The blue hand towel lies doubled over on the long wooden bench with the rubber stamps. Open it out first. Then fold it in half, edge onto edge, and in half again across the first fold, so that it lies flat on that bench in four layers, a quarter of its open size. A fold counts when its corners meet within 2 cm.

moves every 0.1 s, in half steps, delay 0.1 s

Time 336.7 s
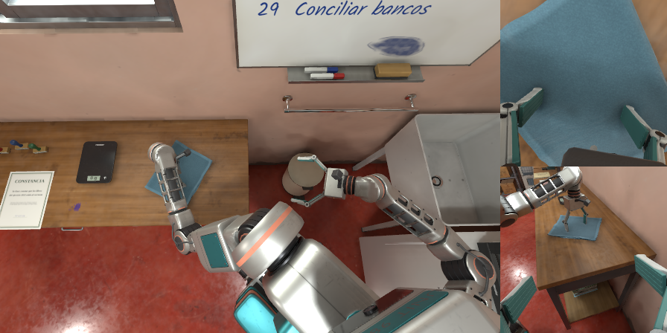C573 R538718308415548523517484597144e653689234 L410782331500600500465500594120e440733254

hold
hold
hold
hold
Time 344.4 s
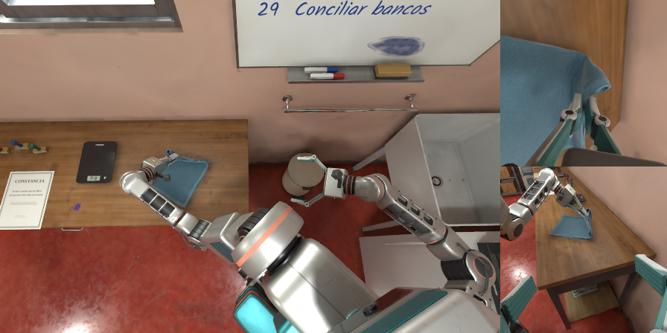C573 R538718308415548523517484597144e653689234 L405770346534567566530425559006e451742257

L489504456534500482500
L492504464528500485500
L496504478
hold
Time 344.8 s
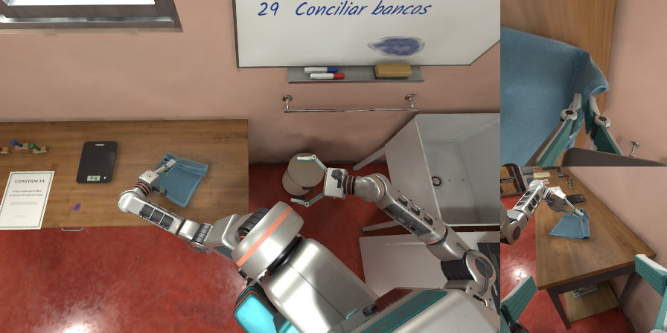C573 R538718308415548523517484597144e653689234 L403770338540549577522413544006e454744255

hold
hold
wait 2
L493502483509500496500
L485506465515500492500
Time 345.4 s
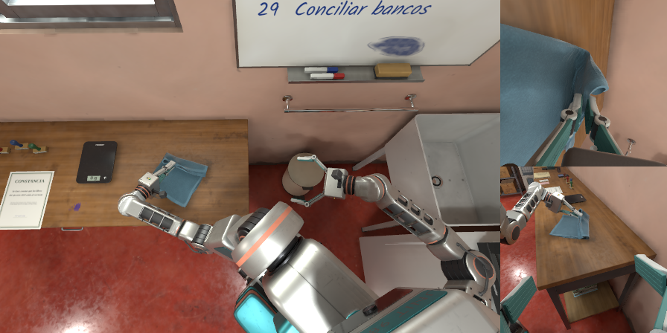C573 R538718308415548523517484597144e653689234 L403771337540547578521412542006e454744254

L475512444520500488500
L469516431522500489500
L463516424e473478479
L462516423509500496500
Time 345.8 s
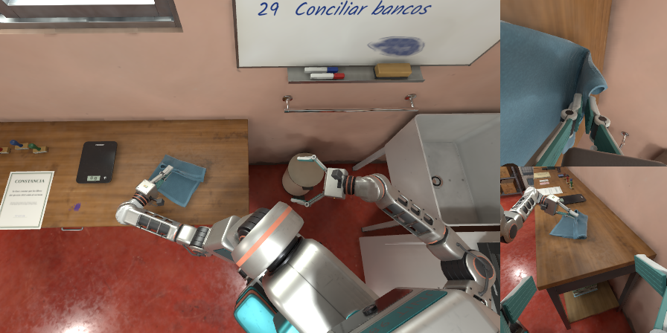C573 R538718308415548523517484597144e653689234 L400772331543538582517407534006e452742251

L463512433
L468510445
L479506464
hold
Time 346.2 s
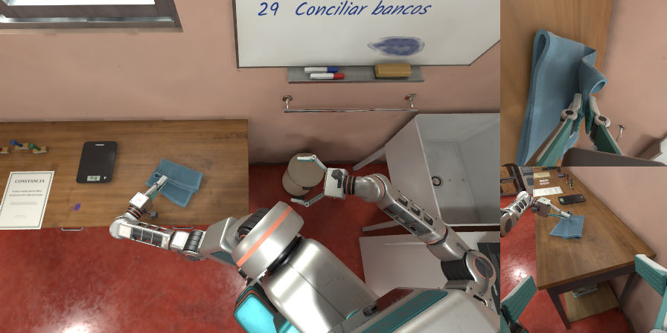C573 R538718308415548523517484597144e653689234 L394774319543534584515406530006e447738248

hold
hold
hold
hold
L490504490
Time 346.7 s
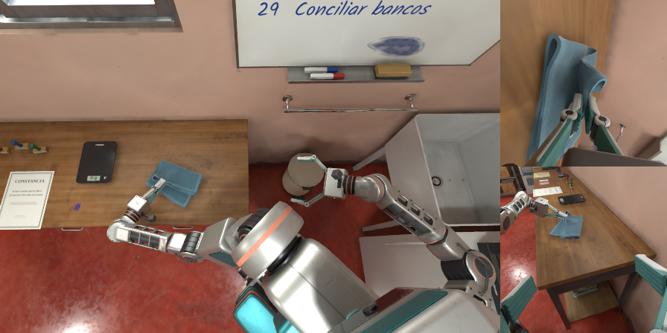C573 R538718308415548523517484597144e653689234 L392775317543534583515406531006e445737247

L477506483497500501500
L465508477496500503500
L459510478496500503500
L458510485494500503500
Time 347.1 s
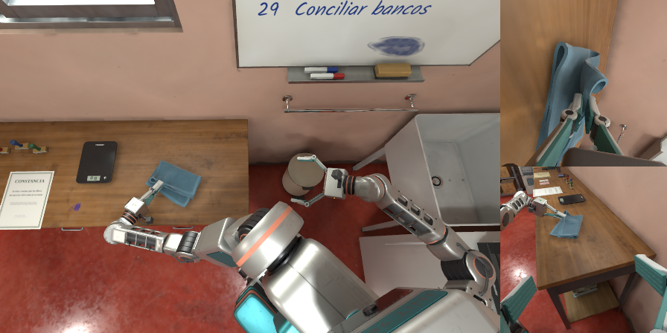C573 R538718308415548523517484597144e653689234 L388776314543536583516407532006e441733247

L460510490494500503500
L471508496
hold
hold
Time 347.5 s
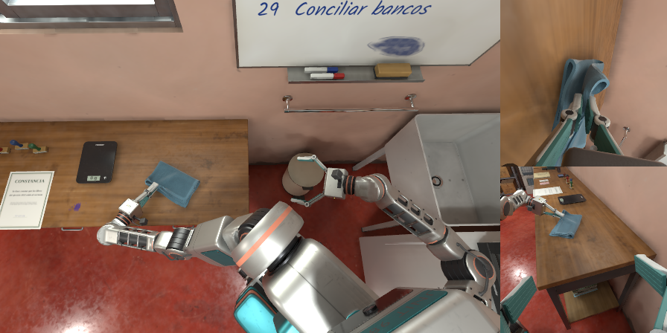C573 R538718308415548523517484597144e653689234 L383777313543538582517408534006e435728249

hold
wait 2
L495500493497502501500
L492500485497506501500
L486500479496508503500
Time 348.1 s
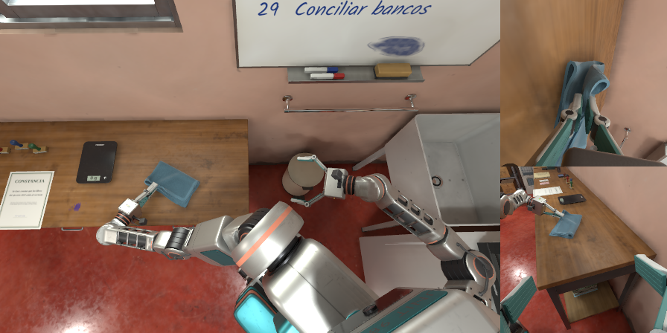C573 R538718308415548523517484597144e653689234 L383778312543539582517408535006e435727250

L487502477497508501500
L492500485499506502500
hold
hold
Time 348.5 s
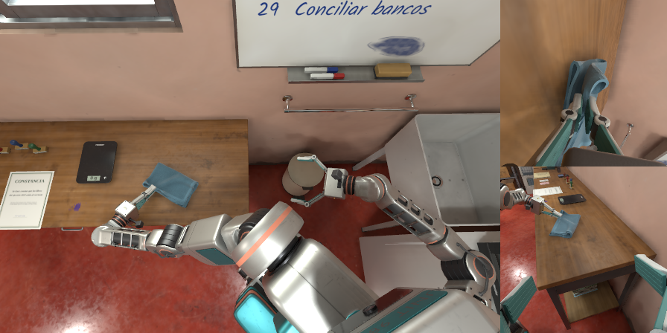C573 R538718308415548523517484597144e653689234 L381778309546540579520408535006e429719252

hold
hold
L500498500500500500514
L503496499
L514494499504504497500
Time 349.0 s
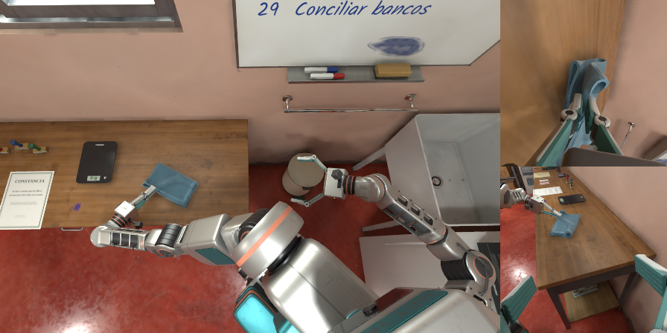C573 R538718308415548523517484597144e653689234 L381777309546540579520409535006e429719252

L530496495507508495500
L541498490508512493500
L549500485506512497500
L551500482504512497500
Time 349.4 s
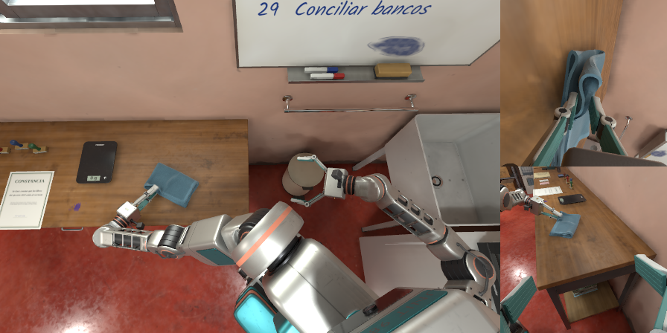C573 R538718308415548523517484597144e653689234 L386777308551536578519407531020e431723250

L553500481503512499500
L552500480501512498500
L546500481501510498500
L533500486
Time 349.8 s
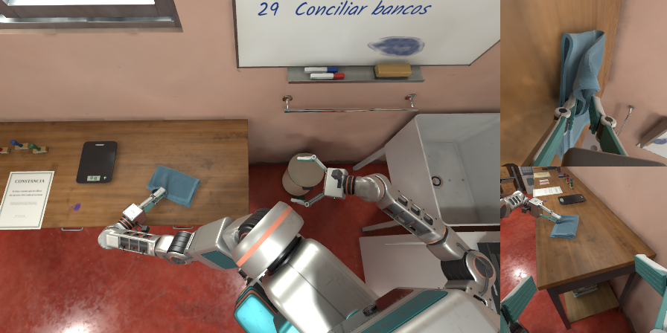C573 R538718308415548523517484597144e653689234 L393777305555536575521407529020e437728246

hold
L508500498
hold
hold
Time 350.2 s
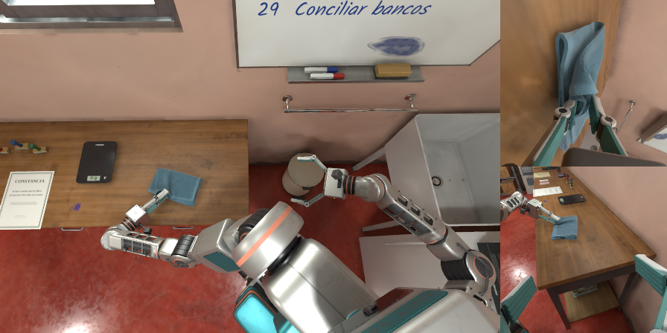C573 R538718308415548523517484597144e653689234 L396777303557535575521406529020e440731243

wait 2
L501494503500500500518
L500488504
L490486510500492500500
L476488515500484500500
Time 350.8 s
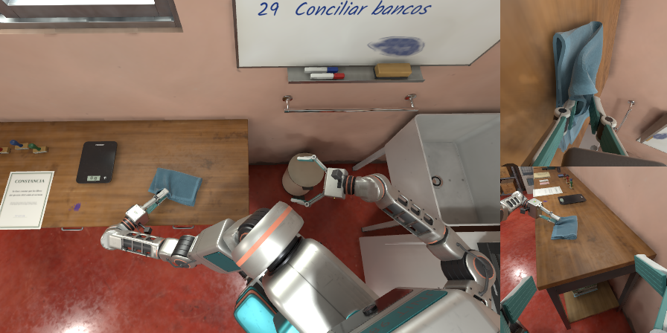C573 R538718308415548523517484597144e653689234 L396775304556535575520406529037e440731242

L464494517500476500500
L458498516500474500500
L454500514499472502500
L458500511499474502500
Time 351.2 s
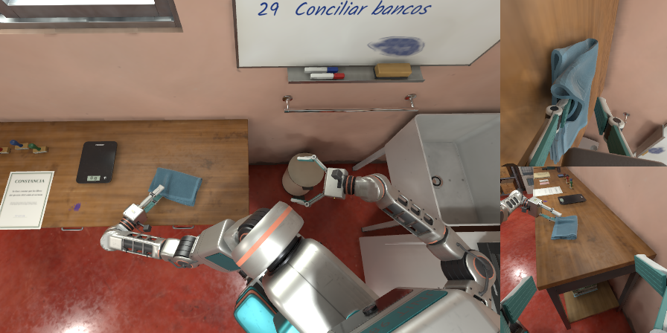C573 R538718308415548523517484597144e653689234 L390775307546536581517407531038e442733243

L468500508500480500500
hold
hold
hold
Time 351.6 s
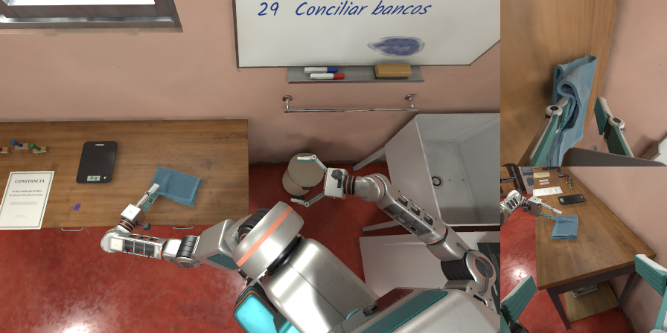C573 R538718308415548523517484597144e653689234 L386775308539536585514407533038e443734243

hold
L500502500500500500462
L500504500
L500508500
L500508500
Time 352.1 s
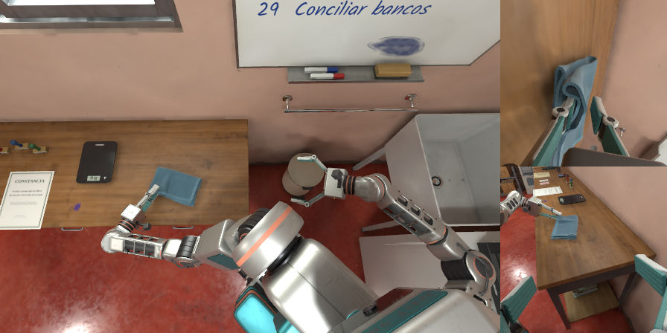C573 R538718308415548523517484597144e653689234 L386775308539536585514407533013e443734243

L500508500
hold
L497504496
L496504491499498502500
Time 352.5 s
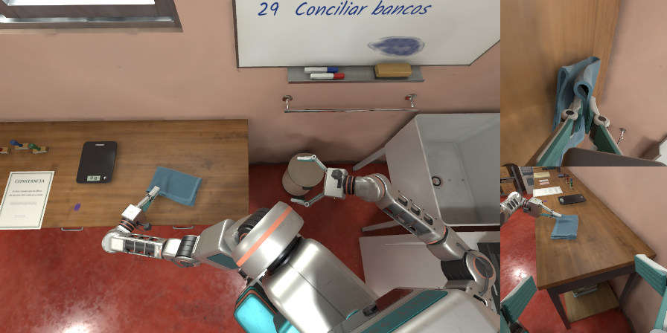C573 R538718308415548523517484597144e653689234 L386776308539536585514407533005e442734243

L493504487
L494504486500496500500
hold
hold
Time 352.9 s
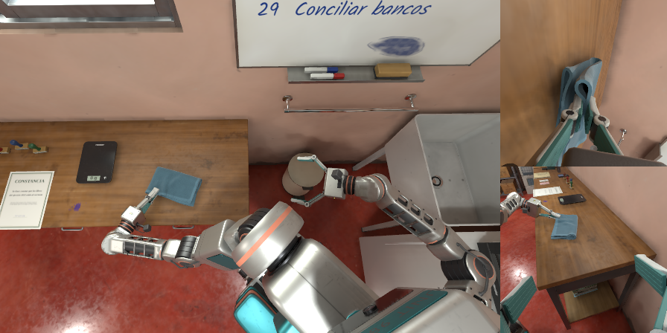C573 R538718308415548523517484597144e653689234 L385777306537536586514407533005e442733243

hold
hold
L500496500
L499492502
L498486504
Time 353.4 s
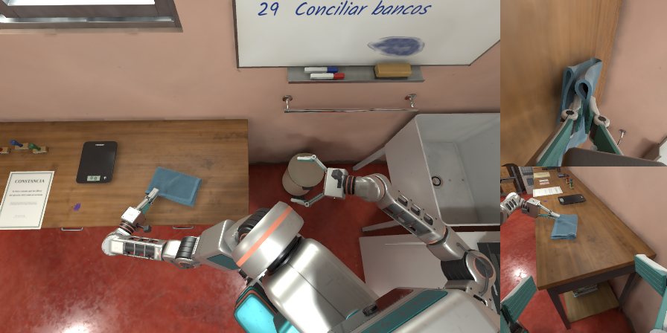C573 R538718308415548523517484597144e653689234 L385777306537536586513407533005e443734242

L498486504
hold
L499494502
hold
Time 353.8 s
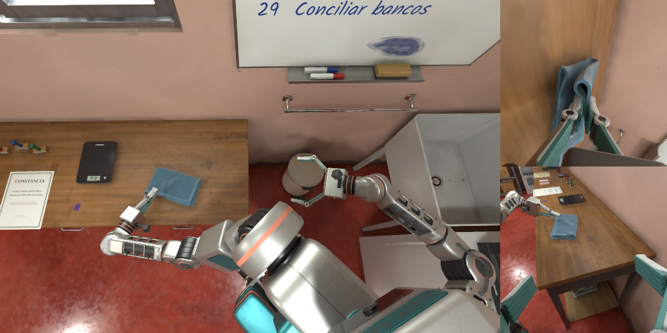C573 R538718308415548523517484597144e653689234 L385775306537536586513407533005e443733242

hold
L500500500
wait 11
L499508502
L501516503
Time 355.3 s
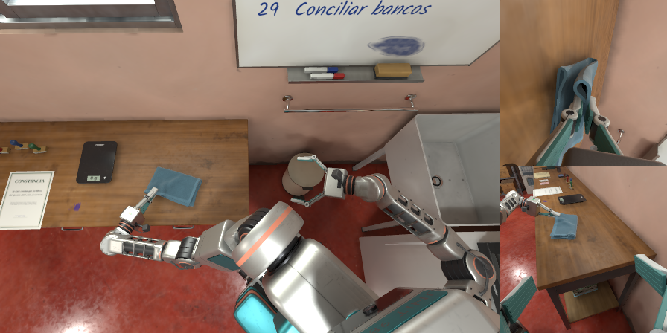C573 R538718308415548523517484597144e653689234 L385775306537536586513407533005e443733242

L501516503
hold
hold
hold
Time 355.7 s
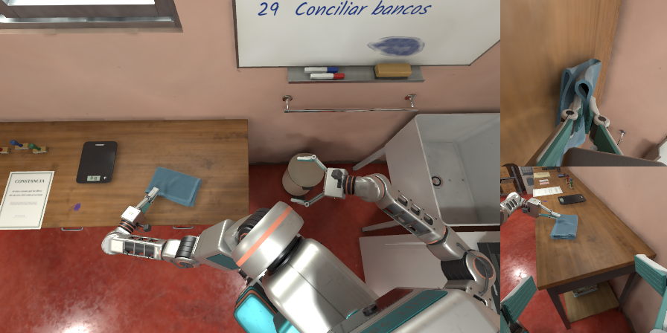C573 R538718308415548523517484597144e653689234 L385777307537536586513407533005e442733243

L500500500500500500514
hold
hold
hold
L499500497
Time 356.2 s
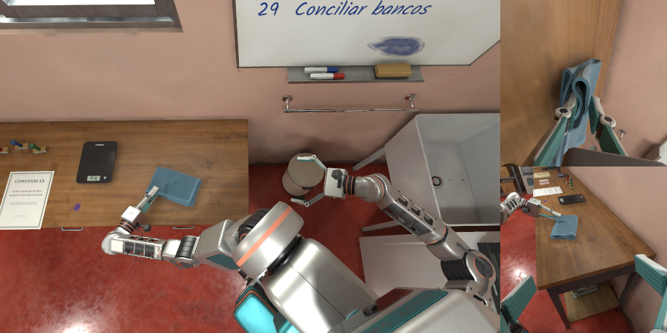C573 R538718308415548523517484597144e653689234 L385777307537535586513407533019e442733243

L493498483
L487494466499500502500
L480488453496500503500
L477482449494500503500e486480479
L477466449486500506500e494484469
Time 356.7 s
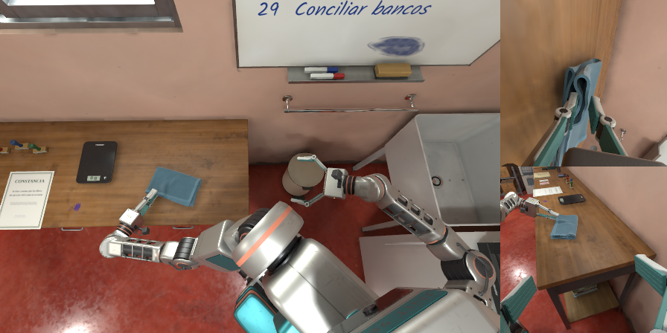C573 R538718308415548523517484597144e653689234 L383776303537536586514407533019e441732241

L479448455479500509500
L482422461468500513500
L491402470462500516500
L504384480457500518500e503468422
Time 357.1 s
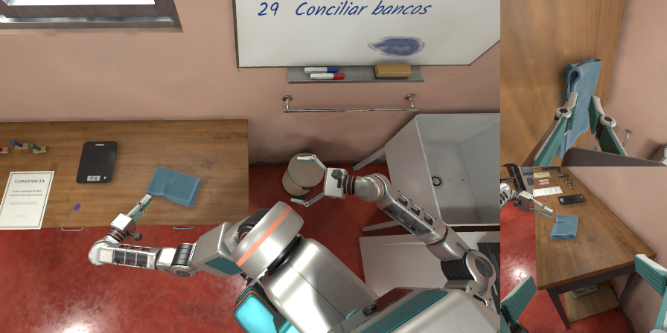C573 R538718308415548523517484597144e653689234 L380769295535546582518411543019e440729234

L519376485453502520500e497454421
L529386493457502518500e489448431
L531404496463502514500e485446442
L523440499476502510500
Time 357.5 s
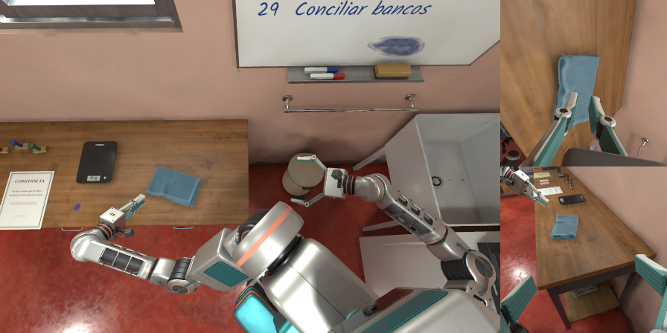C573 R538718308415548523517484597144e653689234 L381750292528569567527428564019e440723222

hold
L504490500
L500498500501500498500
L500498500501500498500
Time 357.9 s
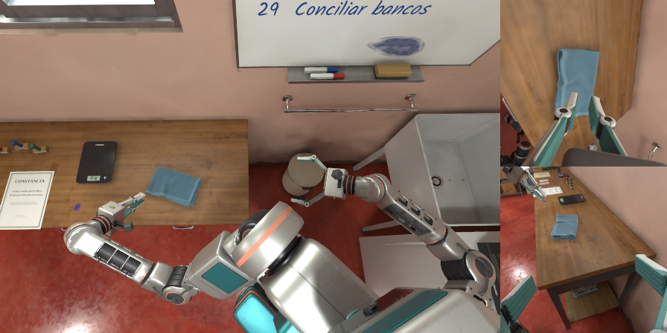C573 R538718308415548523517484597144e653689234 L384743292525577559530436571019e439718217

hold
hold
L502496492506510501500
L503492481512520502500
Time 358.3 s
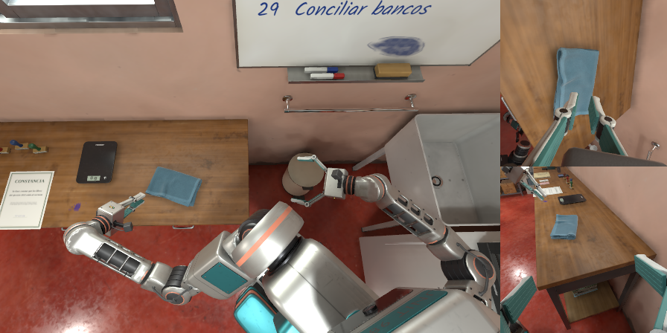C573 R538718308415548523517484597144e653689234 L384742292526576559530436570019e439718217

L506484467521532502500
L507480456526542502500
L509478453530548503500
L511478454530548503500e474462498
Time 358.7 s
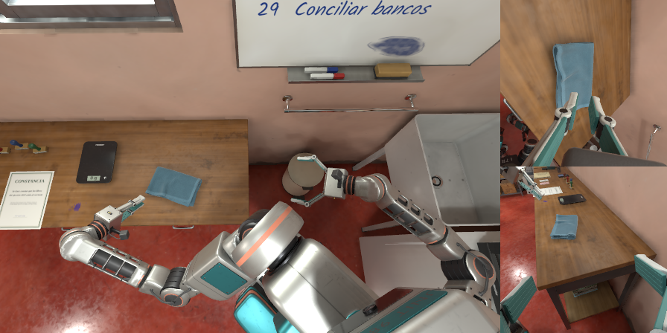C573 R538718308415548523517484597144e653689234 L385740287536570562542429556019e437714215

L510480460527542501500
L507484470522532501500
L503490481513520500500
hold
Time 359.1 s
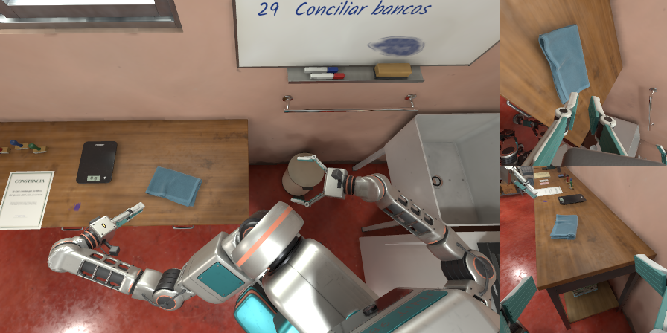C573 R538718308415548523517484597144e653689234 L386737281548562562552423537019e434710215

hold
hold
hold
L510530507491500500496
L518564517483498498500
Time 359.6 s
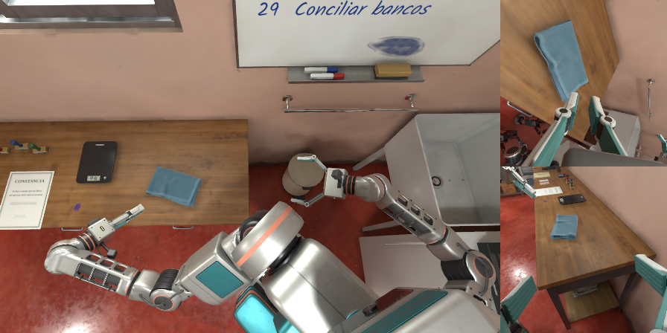C573 R538718308415548523517484597144e653689234 L387737280551560562554422532019e433708215

L533606527478500495500
L548630530480506491500e523566537
L570640517488520484500e516556538
L590638500497532476500e510538532
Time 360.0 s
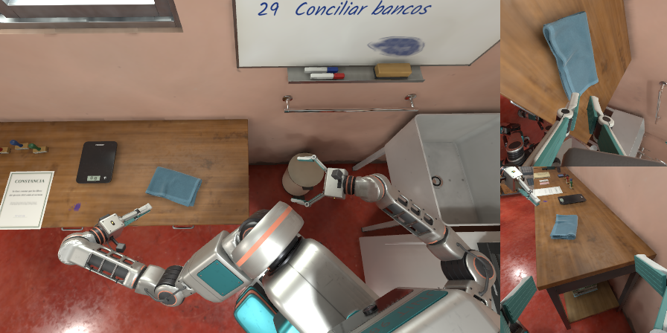C573 R538718308415548523517484597144e653689234 L391750283552565556552424539015e436714218

L606626493502532474500e519534515
L610614497504524480500e534540500
L599590505505512487500
L579564513504504493500
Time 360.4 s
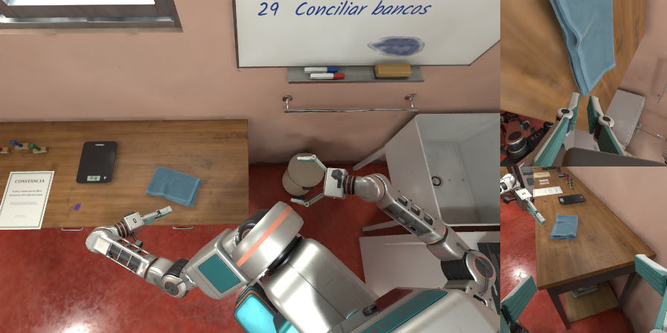C573 R538718308415548523517484597144e653689234 L408773283569556545547417531015e441723222

L549536510
hold
L508506502
hold
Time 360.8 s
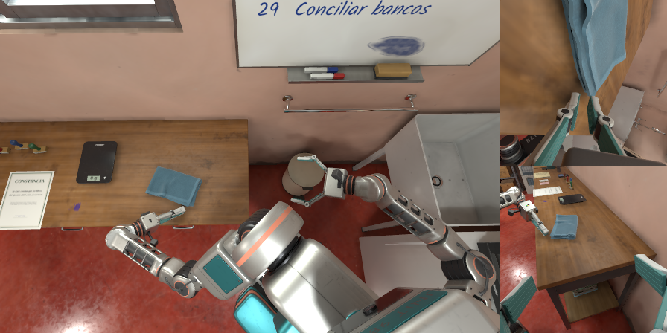C573 R538718308415548523517484597144e653689234 L416779285571554545546416529015e445727221

hold
hold
L504502505
L510504510
L515504515
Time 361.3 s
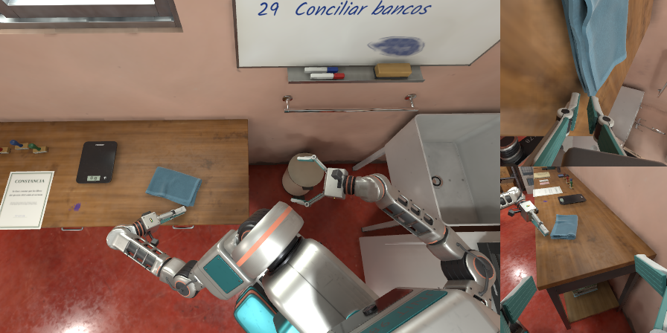C573 R538718308415548523517484597144e653689234 L417780285571554545545416529015e446728221

L518504517
L518502517
L517500516
L512498511
